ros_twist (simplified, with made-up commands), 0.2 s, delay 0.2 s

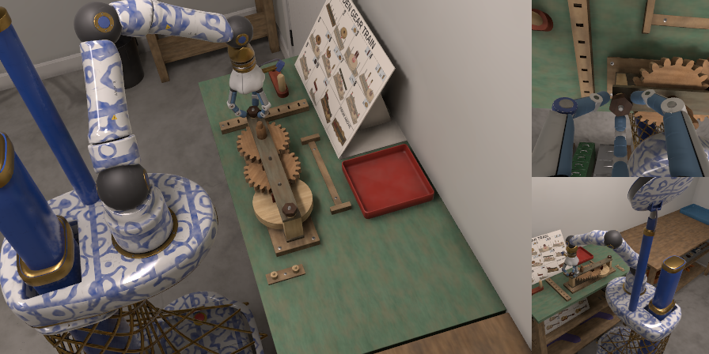R 396 267 968, 0 0 -100, -44 -90 0, 36, tips 0 -26 146, 22 13 146, -22 13 146. Base. Camera 268 -951 2092, 7 66 -75, 96 -25 -13

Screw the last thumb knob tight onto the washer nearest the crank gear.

twist: {linear: {x: 0.002, y: -0.002, z: 0.003}, angular: {x: -0.01, y: 0.00, z: 2.03}}
gripper: {position: 0.041}
thumb: {thumb_x: 0.000, thumb_y: 0.000, thumb_z: 0.000}
index: {index_x: 0.000, index_y: 0.000, index_z: 0.000}
middle: {middle_x: -0.005, middle_y: 0.003, middle_z: 0.005}
cmd_vel: {linear: {x: 0.000, y: 0.000}, angular: {z: 0.00}}
